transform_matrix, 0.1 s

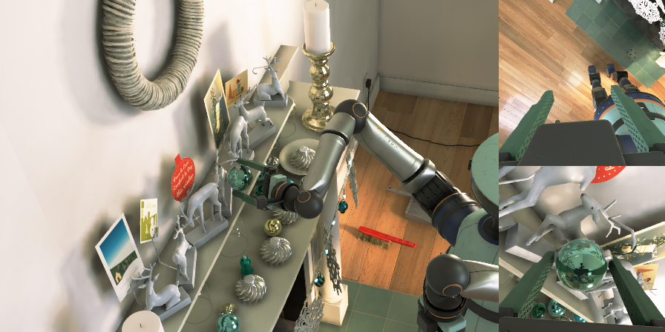R 497 -439 1372, 41 -90 -18, -39 -35 85, 76. L 382 232 1442, 0 0 -100, 0 -100 0, 80. Camera 862 775 2608, -22 -69 -69, -91 41 -11
right matrix: 0.825 -0.394 0.406 0.497 0.275 -0.347 -0.897 -0.439 0.494 0.851 -0.178 1.372; gripper: 0.076
left matrix: 1.000 0.000 0.001 0.382 0.000 -1.000 0.000 0.232 0.001 0.000 -1.000 1.442; gripper: 0.080

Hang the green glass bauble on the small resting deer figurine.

right matrix: 0.822 -0.391 0.413 0.497 0.282 -0.351 -0.893 -0.439 0.494 0.851 -0.178 1.372; gripper: 0.073
